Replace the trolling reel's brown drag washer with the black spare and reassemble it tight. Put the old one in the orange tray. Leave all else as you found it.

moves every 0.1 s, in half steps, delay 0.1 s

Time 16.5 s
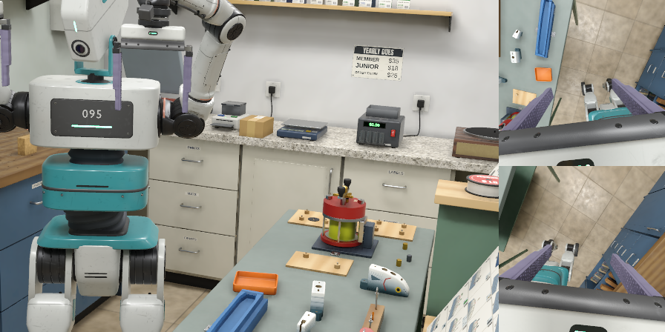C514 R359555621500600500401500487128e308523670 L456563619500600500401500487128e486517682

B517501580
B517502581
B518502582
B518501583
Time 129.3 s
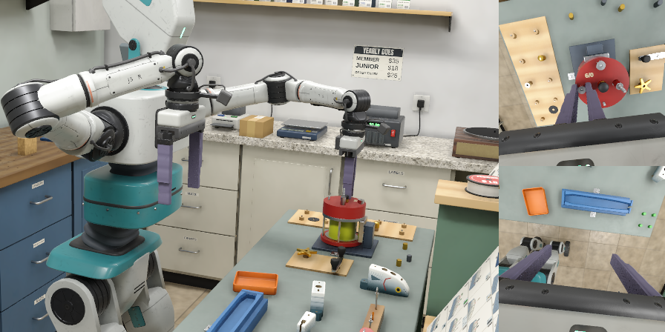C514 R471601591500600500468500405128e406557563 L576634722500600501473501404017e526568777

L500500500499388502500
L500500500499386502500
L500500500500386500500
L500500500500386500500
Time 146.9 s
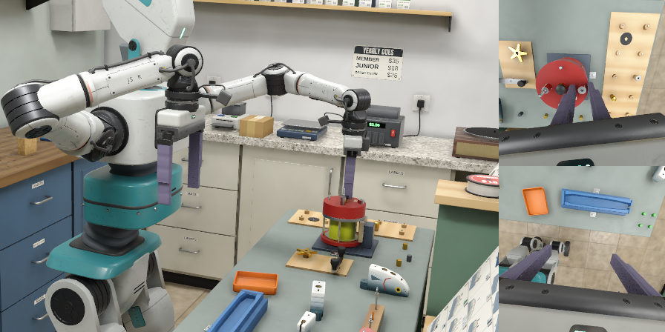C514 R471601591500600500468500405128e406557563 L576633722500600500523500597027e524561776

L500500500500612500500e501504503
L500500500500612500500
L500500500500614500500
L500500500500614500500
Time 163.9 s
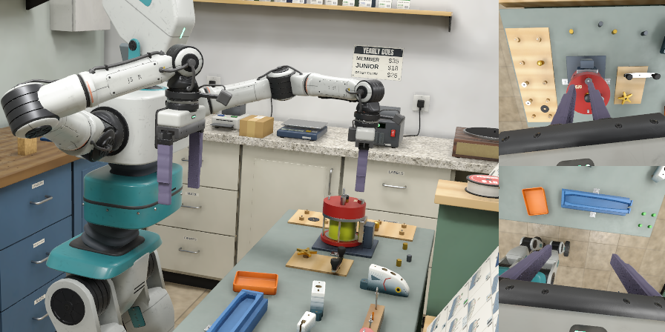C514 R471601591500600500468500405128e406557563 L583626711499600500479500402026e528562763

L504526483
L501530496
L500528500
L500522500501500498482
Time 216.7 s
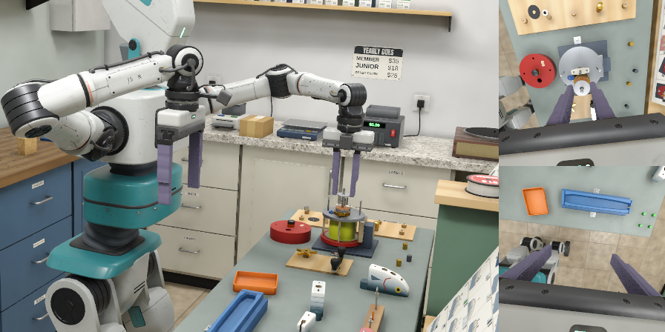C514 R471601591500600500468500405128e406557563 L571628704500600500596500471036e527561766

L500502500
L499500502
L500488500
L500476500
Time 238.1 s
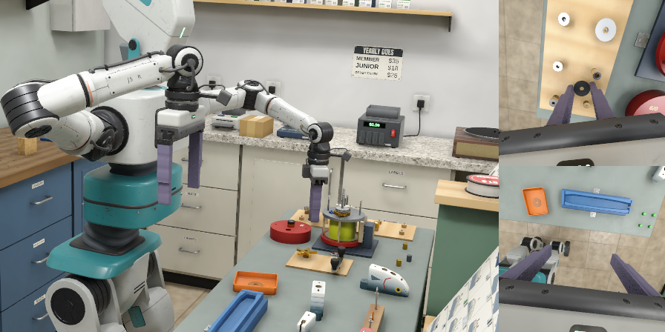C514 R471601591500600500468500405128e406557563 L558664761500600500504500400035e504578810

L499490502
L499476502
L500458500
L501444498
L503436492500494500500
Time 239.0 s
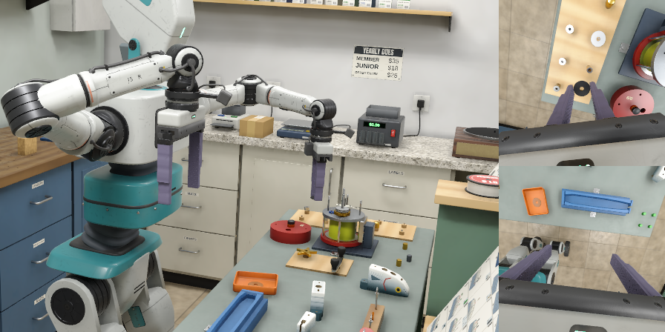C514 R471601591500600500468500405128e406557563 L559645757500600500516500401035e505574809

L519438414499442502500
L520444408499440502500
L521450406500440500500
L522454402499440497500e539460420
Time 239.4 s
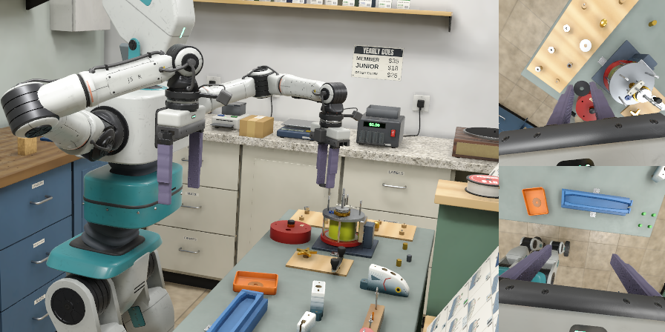C514 R471601591500600500468500405128e406557563 L563631739499600500557501418035e515565796

L520460401499440497500
L520466408498446499500
L519476417498452499500
L516486429498462499500
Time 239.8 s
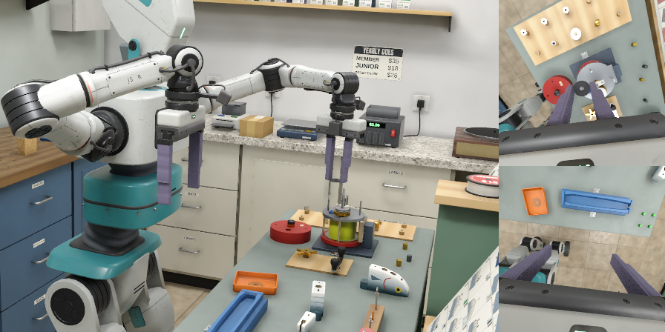C514 R471601591500600500468500405128e406557563 L568621718500600501587501450035e523558777

L511494443498474499500
L508502462498486499500
L506510480
L503508492
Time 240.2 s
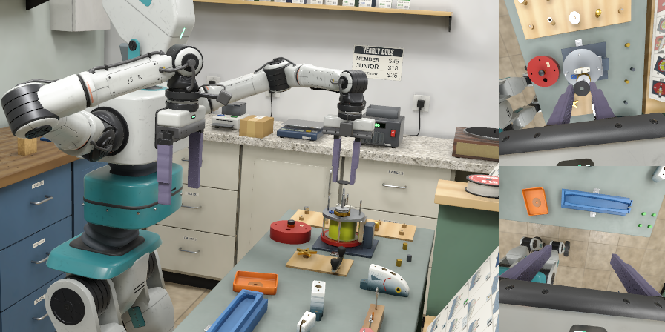C514 R471601591500600500468500405128e406557563 L570620705500600500595500470035e526556765

hold
hold
L500500500
hold
L500504500
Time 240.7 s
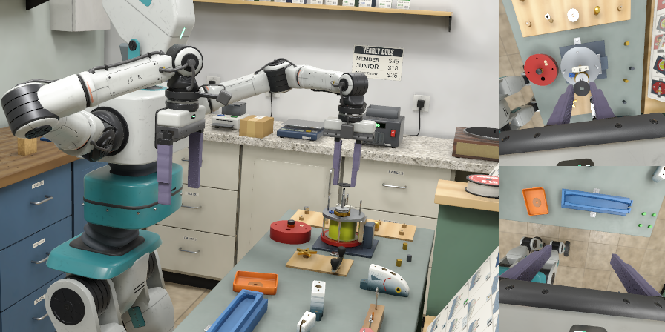C514 R471601591500600500468500405128e406557563 L571621704500600500595500470035e526557765

L500508500
L500516500
L500522500
L502526501
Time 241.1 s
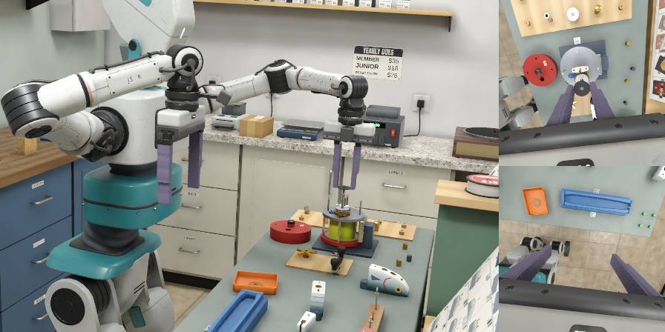C514 R471601591500600500468500405128e406557563 L571623704500600500595500470035e527558765

L502528501
L500530500
L500530500
L499530502e503504499
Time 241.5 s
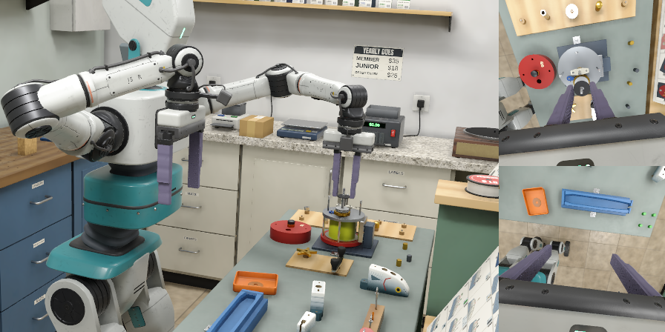C514 R471601591500600500468500405128e406557563 L571630704500600500595500470035e527560765

L500528500
L498524499
L498522499500500500510
L500512500500500500508
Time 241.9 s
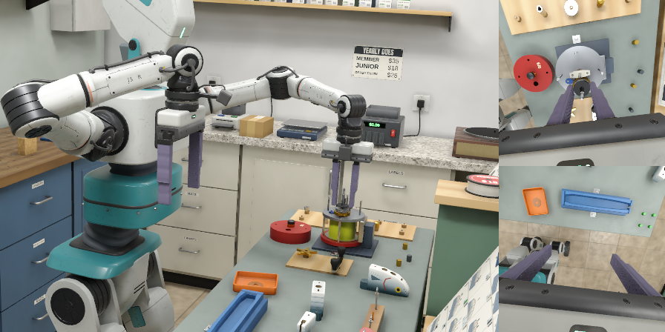C514 R471601591500600500468500405128e406557563 L571635704500600500595500470035e528562765

hold
hold
hold
hold
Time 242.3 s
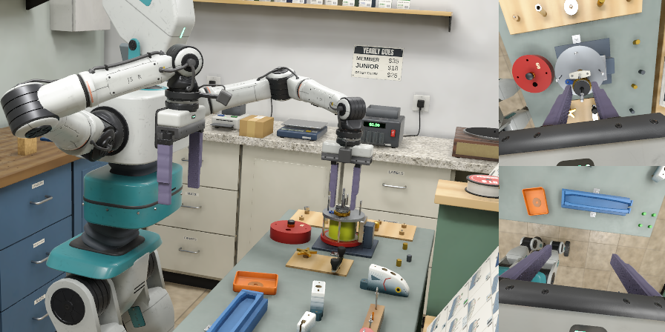C514 R471601591500600500468500405128e406557563 L571637704500600500595500470043e528563765

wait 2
L500488500
L500474500
L500458500
L500448500
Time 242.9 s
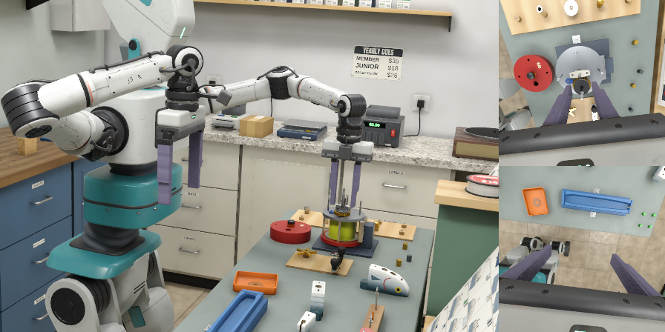C514 R471601591500600500468500405128e406557563 L571634704500600500595500470043e528562766

L500448500
L502450501
L503462507
L505476518
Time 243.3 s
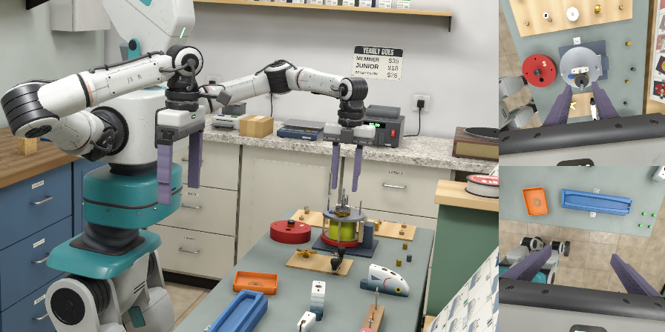C514 R471601591500600500468500405128e406557563 L571623704500600500595500470043e526557765

L512488537
L517498557
L524512576
L529522586
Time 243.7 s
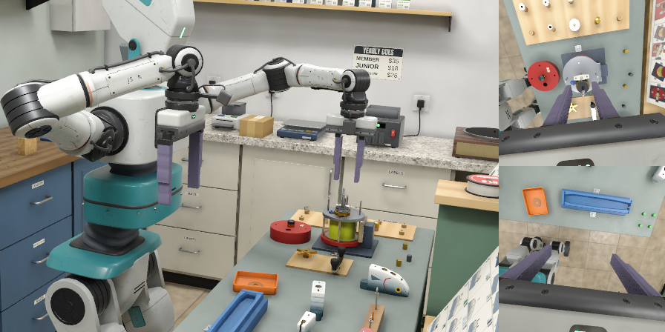C514 R471601591500600500468500405128e406557563 L573619712500600500595500470043e525557770

L530536592e487514549
L529548594e488520547
L526560587
L525572579
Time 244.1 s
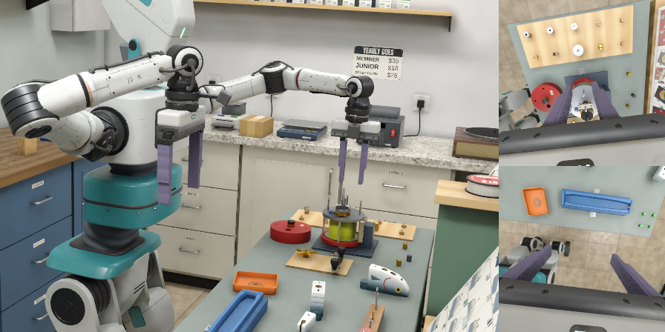C514 R471601591500600500468500405128e406557563 L580627732500600499595500470043e523561781

L520578561
L513578545
L508570527
L506560516
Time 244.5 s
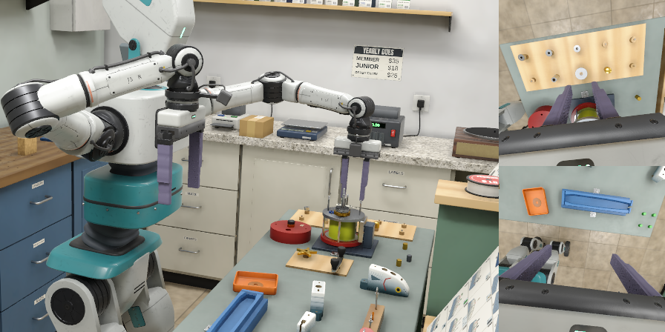C514 R471601591500600500468500405128e405557563 L584644746499600500595500470043e522569787

L503542507
L502526501
L500512500
L500504500
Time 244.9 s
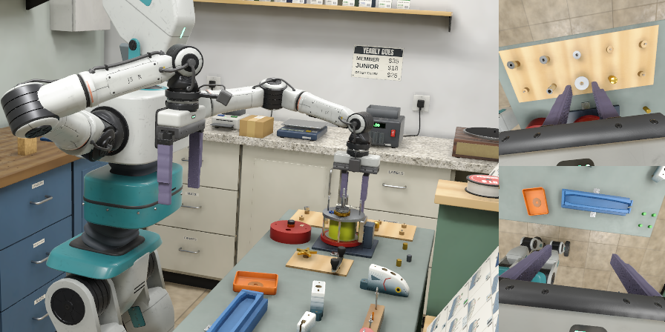C514 R471601591500600500468500405128e406557563 L585654748500600500595500470043e522574787

hold
hold
L500510500
L500522500
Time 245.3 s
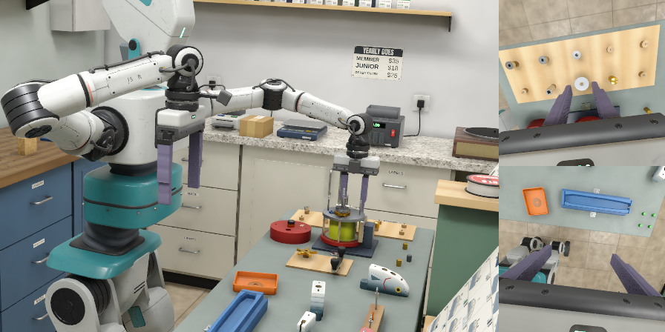C514 R471601591500600500468500405128e406557563 L585654748500600500595500470043e522574787

L500528500
L500526500
L500522500
L500520500
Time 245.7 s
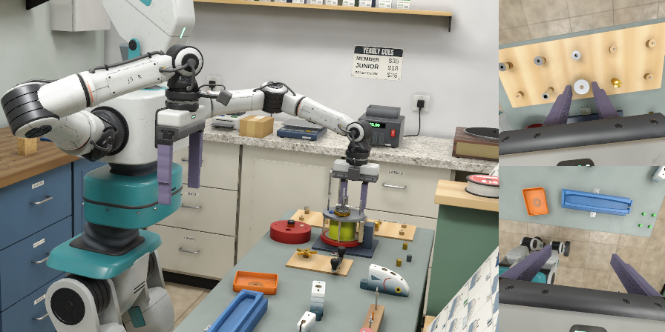C514 R471601591500600500468500405128e406557563 L585660748500600500595500470043e522576787

hold
L500502500
L500500500500500500489
hold
hold
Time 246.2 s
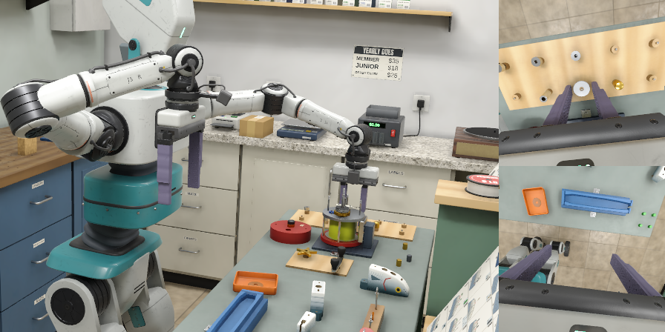C514 R471601591500600500468500405128e406557563 L585662748500600500595500470043e523577787

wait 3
L500500500500500500496
hold
hold
L500486500
L500470500e497478501
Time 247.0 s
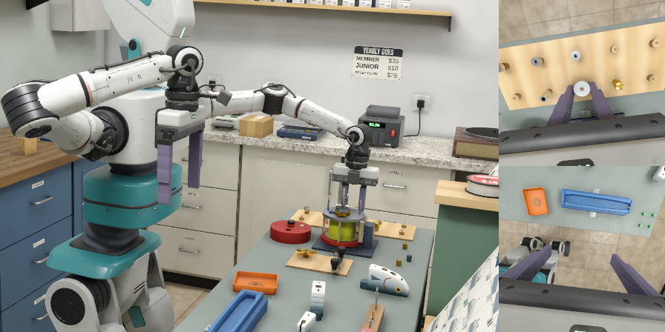C514 R471601591500600500468500405128e406557563 L585662748500600500595500470035e523577787

L499450497e497474501
L498432492e493472503
L493412481
L489400466
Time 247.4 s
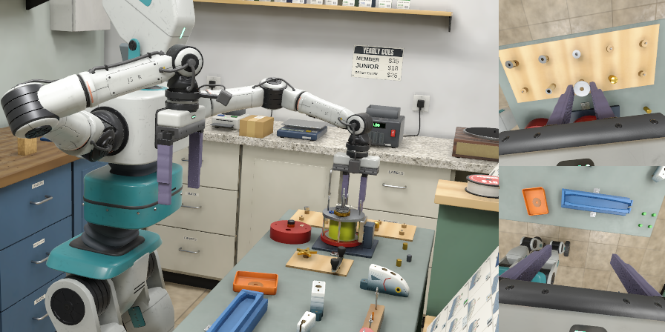C514 R471601591500600500468500405128e406557563 L585652748500600500595500470035e522572787

L484400448
L478408432
L474422416
L471438406
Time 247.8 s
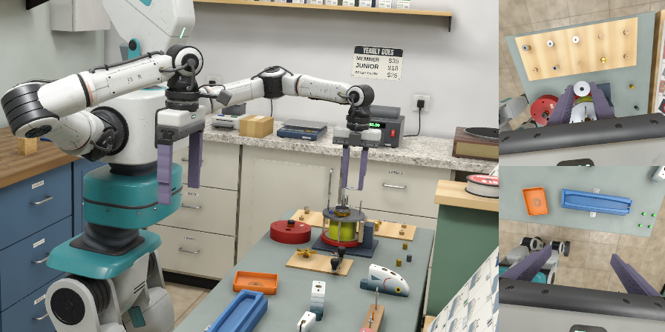C514 R471601591500600500468500405128e406557563 L581630737500600500595500470035e522563783

L468454400e510468445
L469470402e510472442
L473486415
L479498431
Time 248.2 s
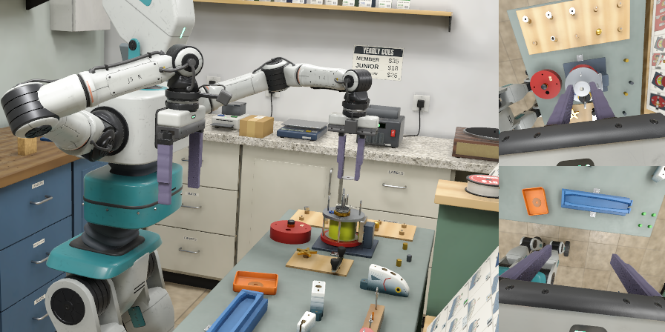C514 R471601591500600500468500405128e406557563 L574619715500600501595500470035e525557771

L487510455
L492514476
L497510491
hold
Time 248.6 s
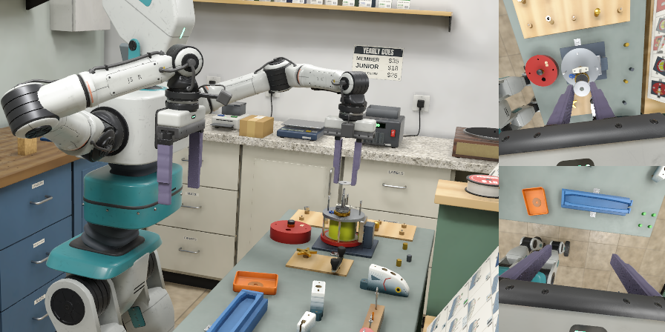C514 R471601591500600500468500405128e406557563 L571620704500600500595500470035e526556764

hold
L500500500
hold
L500504500
L502508501
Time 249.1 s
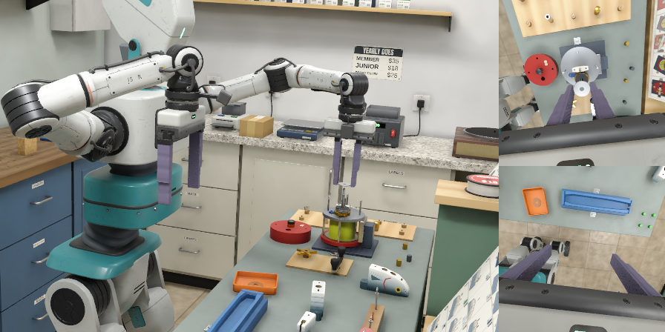C514 R471601591500600500468500405128e406557563 L571621704500600500595500470035e526557764

L502516501
L500520500
L500524500
L500526500
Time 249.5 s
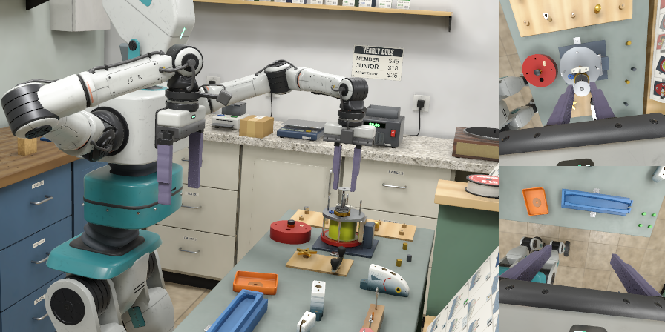C514 R471601591500600500468500405128e406557563 L571625704500600500595500470035e527558765

L500530500
L500530500
L500528500
L500528500
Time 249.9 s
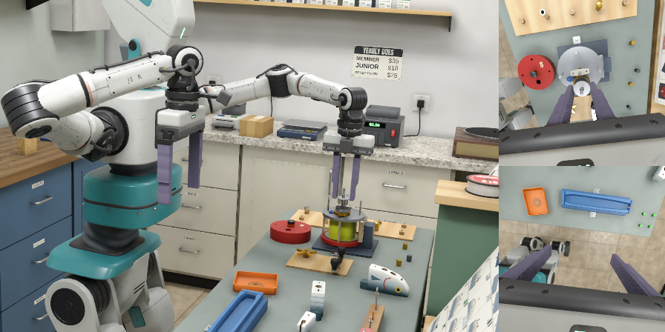C514 R471601591500600500468500405128e406557563 L571631704500600500595500470035e527561765

L500524500
L500520500500500500510
L500512500500500500508
hold
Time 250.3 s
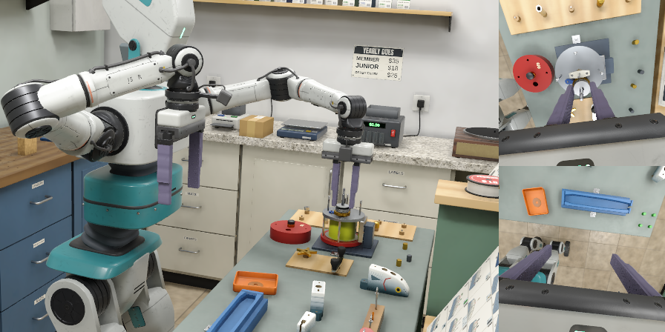C514 R471601591500600500468500405128e406557563 L571636704500600500595500470035e528563765

hold
hold
hold
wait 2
L500486500
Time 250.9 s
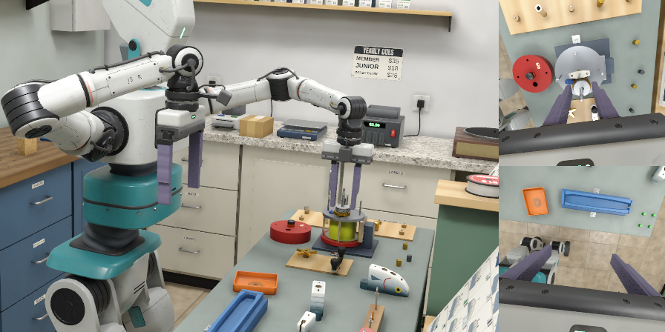C514 R471601591500600500468500405128e406557563 L571636704500600500595500470043e528563765

L500470500
L499454497
L498442499500500500482
L500444500e492470494
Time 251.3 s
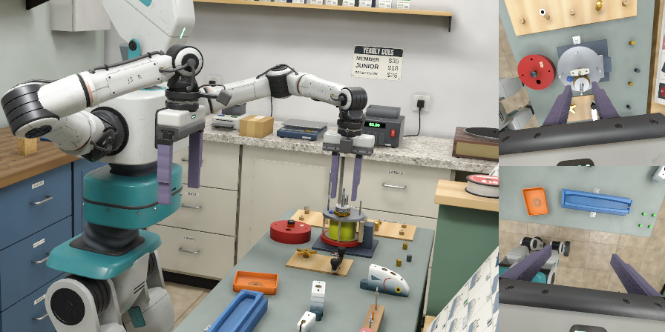C514 R471601591500600500468500405128e406557563 L571628704500600500595500470043e527561765

L499456504
L498470518
L499484538
L497498563
